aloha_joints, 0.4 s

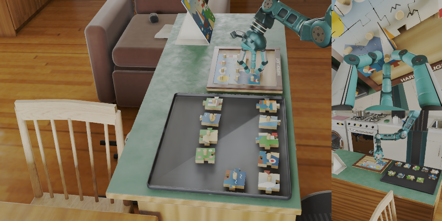R joints 61 22 74 39 -88 102, 351 -352 41, 0 0 -100, -95 -31 0, 23, tips 0 -20 152, 17 10 153, -17 10 152. Torso joints 748. Base. Camera 618 1096 879, 5 -82 -57, -100 0 -7
[1.072, 0.390, 1.284, 0.684, -1.534, 1.780, 0.15, 0.000, -0.020, 0.152, 0.017, 0.010, 0.153, -0.017, 0.010, 0.152, 0.748, 0.000, 0.000, 0.000]

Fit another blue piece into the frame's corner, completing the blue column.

[1.063, 0.385, 1.356, 0.682, -1.581, 1.829, 0.15, 0.000, -0.020, 0.152, 0.017, 0.010, 0.153, -0.016, 0.009, 0.152, 0.748, 0.000, 0.000, 0.000]
